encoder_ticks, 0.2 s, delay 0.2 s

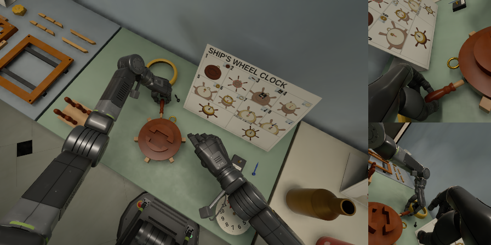R joints 52 35 -75 113 33 -25 26, 425 72 204, 27 50 -82, 39 72 57, 29, tips 15 16 124, 15 77 126, 6 44 74, -10 40 66, -22 39 60. L joints 48 18 -4 40 51 -85 -72, 560 284 40, -14 -4 -99, -49 87 3, 6, tips 16 -32 124, 16 -61 125, 6 -45 63, -10 -43 56, -22 -42 51. Torso joints 378. Base. Camera 285 68 788, 30 11 -95, 49 -87 6
2641,2441,1200,3330,2428,1765,2349,29,15,16,124,15,77,126,6,44,74,-10,40,66,-22,39,60,2590,2257,2001,2499,2632,1084,1232,6,16,-32,124,16,-61,125,6,-45,63,-10,-43,56,-22,-42,51,378,0,0,2048

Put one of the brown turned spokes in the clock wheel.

2641,2441,1200,3330,2428,1765,2349,29,15,16,125,15,77,126,6,43,74,-10,40,66,-21,39,60,2582,2259,2007,2510,2631,1082,1258,0,17,-43,121,17,-51,122,6,-45,63,-10,-43,56,-22,-42,51,378,0,0,2048
